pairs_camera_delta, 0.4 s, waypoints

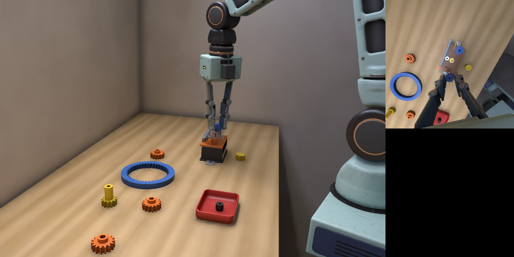R 68 -19 966, -3 95 31, 91 -10 40, 24. Base. Camera 397, 3 -95 -31

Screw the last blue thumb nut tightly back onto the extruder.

position x=-2 y=+7 z=+8 rotation rx=+0.0 ry=+0.0 rz=+0.1 grip=-24
